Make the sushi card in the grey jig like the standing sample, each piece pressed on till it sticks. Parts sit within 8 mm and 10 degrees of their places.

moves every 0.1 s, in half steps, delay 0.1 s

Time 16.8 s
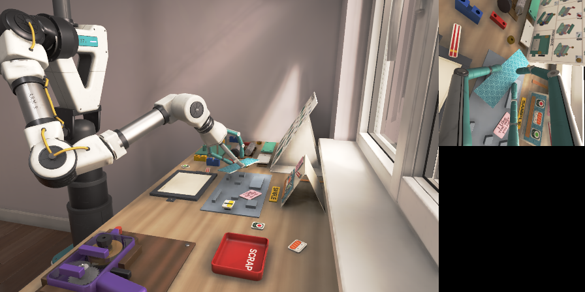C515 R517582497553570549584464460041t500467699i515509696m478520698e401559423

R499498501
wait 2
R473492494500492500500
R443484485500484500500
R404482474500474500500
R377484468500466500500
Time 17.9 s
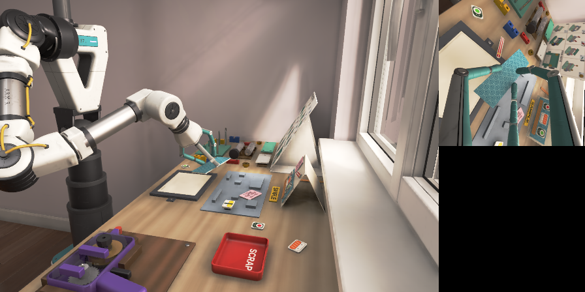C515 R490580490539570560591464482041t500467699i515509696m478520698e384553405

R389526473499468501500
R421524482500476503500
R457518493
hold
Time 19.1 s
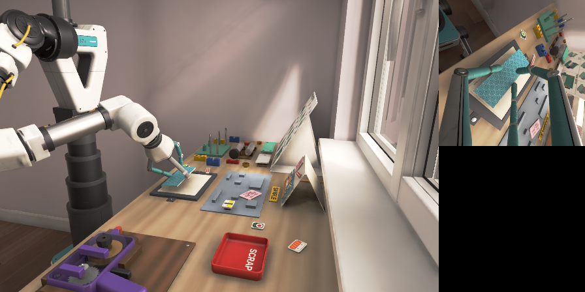C515 R467588485525570567593464503041t500467699i515509696m478520698e368545394

R499524501
R500514503
hold
R501506501
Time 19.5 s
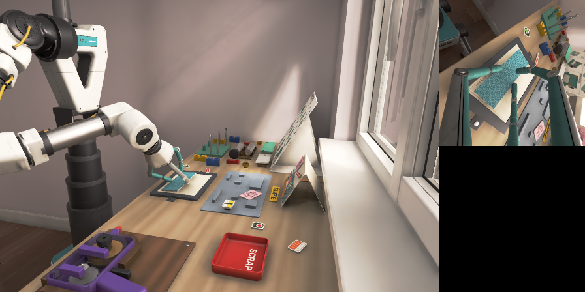C515 R467592485525570567593464502041t500468698i515509696m477521698e366546395

hold
hold
R501500501t500509499m509489497
R500496503t500505500i505503502m504492499
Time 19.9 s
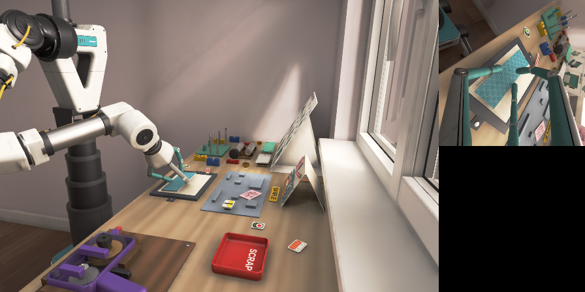C515 R467592485525570567593464502041t500468698i515509696m477521698e367546395

Rt500497501i513508503m495497501
R500496503t500492501i518510503m489500501
R499496504t500491501i514508502m488501501
R499496504500500500500t500491501m491501501
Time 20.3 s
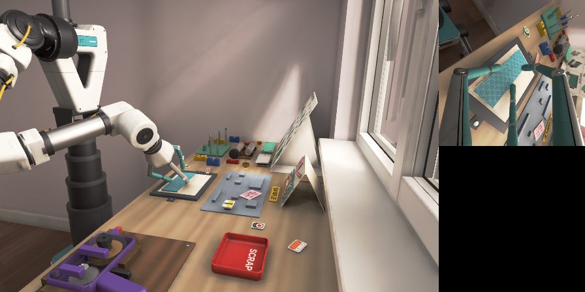C515 R467592485525570567593464502059t500463699i530518699m470520699e367546395

R499494504t500496500m497500500
R500494503t500497500
R500490503
R503488503499498499500t500501500
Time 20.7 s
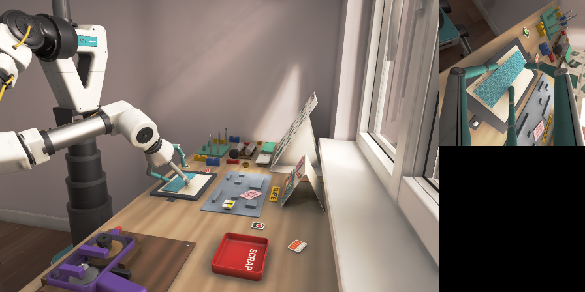C515 R467591485525570567593464502069t500457699i535520700m465520699e367546395

R516484506495490490500t500502500
R530484512494480480500
R542484514491472475500
R543486515489472474500
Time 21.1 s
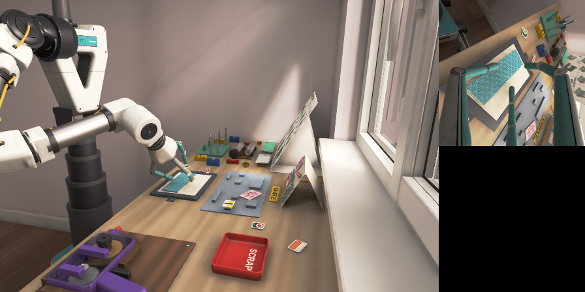C515 R470589486525570567590458510068t500459699i535520700m465520699e370546395

R530496512492480479500
R514508508
R503518503
R499520501500500500500
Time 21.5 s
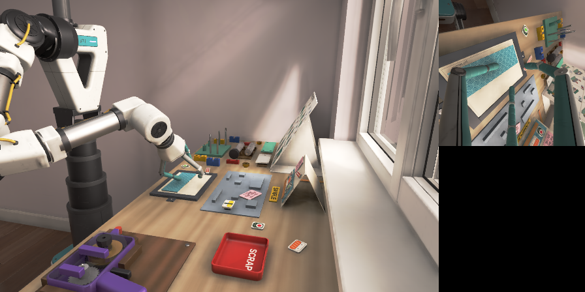C515 R475589487525570567583449522068t500459699i535520700m465520699e376547397

R499516501
Rt500496501
R500500503
R500484500t500491502
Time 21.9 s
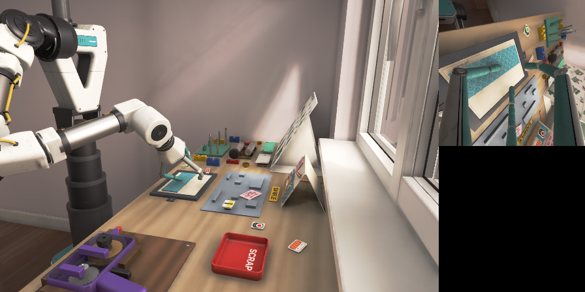C515 R475590487525570567584450521064t500465698i535520700m465520699e376547397

R497464494t500490502
R493450490t500492501
R493458490t500499500
Rt500503499
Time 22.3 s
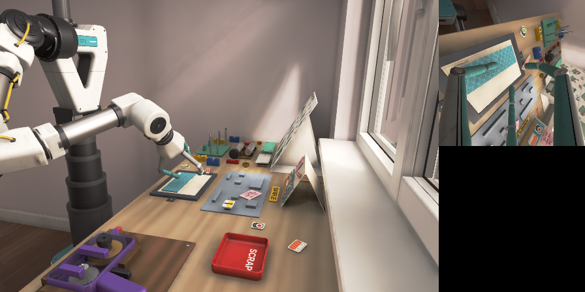C515 R475584486525570567584449521071t500455700i535520700m465520699e376546396

Rt500504499
hold
hold
R520490505500512500500t500502500i497498500m502499500
R543484510500526503500t500508500i492495500m507496500
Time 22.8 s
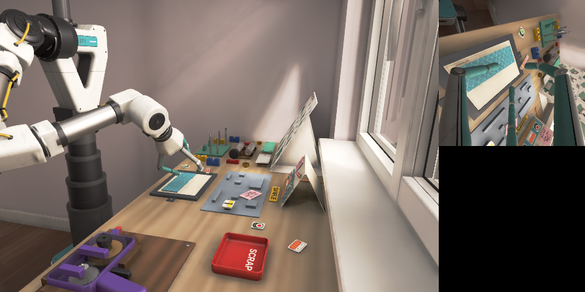C515 R474583485525570567584449521068t500459699i535520700m465520699e376544395

R574478517502544504500t500512500i489494500m510494500
R596478520503558506500t500512500i489494500m510494500
R611480521506566505500t500512500i490494500m510494500
R617482524506570505500t500505500i495497500m504498500
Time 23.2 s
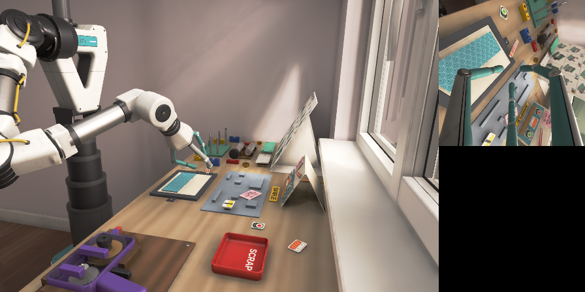C515 R489580487540570559588452498041t500473699i522513700m476514700e381549400

R618488525504572504500t500505500i497498500m504498500
R618494525504572504500i496498499m503498499
R618500525506572503500t500506498i491495497m509495497
R621502525507572501500t500501500i499499500m501500500
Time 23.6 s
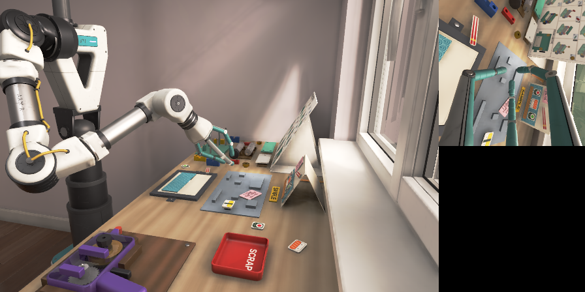C515 R511578489559570541580456460027t500480699i516509699m482510699e392559417

R621508525507572501500i503502501m499500501
R621512525506572500500e578514643
R621518525506572500500e579498641
R620524526506572500500i501500500e582482641
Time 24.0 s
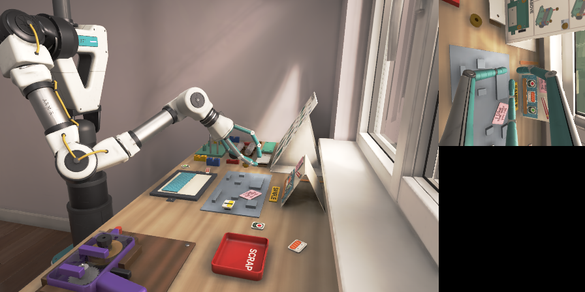C515 R533580491570570516557460429027t500480699i517510699m483510699e405565441

R620534526506570500500e582466638
R613540525506564497500e582452630
R590538521503552497500e568452601
R561532516503536497500
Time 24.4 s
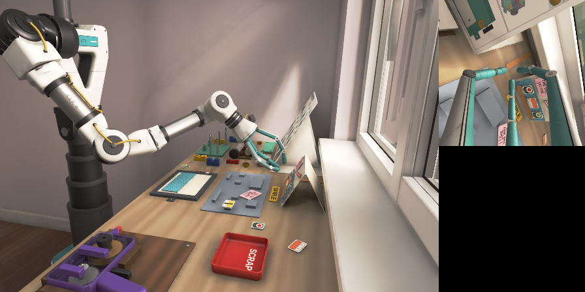C515 R554586494571570490524463410027t500480699i517510699m482510699e420560465

R531520507501520499500
hold
R503500500
hold
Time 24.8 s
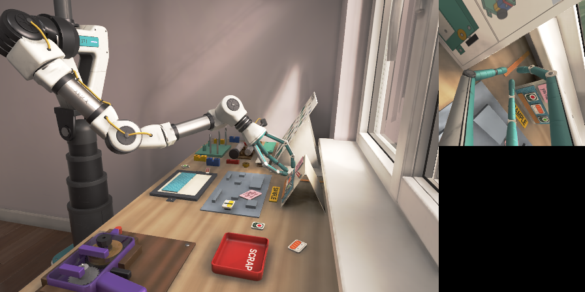C515 R559590494569570482513464408027t500480699i517510699m482510699e426555474

hold
hold
hold
R499498499
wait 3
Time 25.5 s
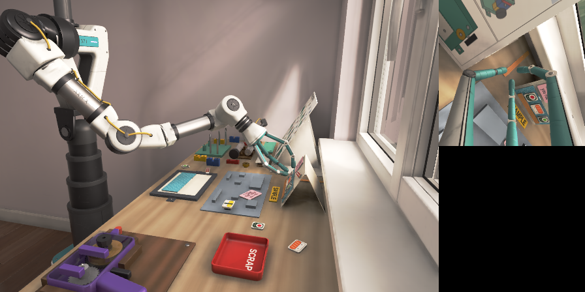C515 R559590494570570482513464408027t500480699i517510699m482510699e426555474

R515510498502502507500e525476496
R530522495503502514500e545456495
R531528493e544458497
R518532495502502507500e524476500
R504522498
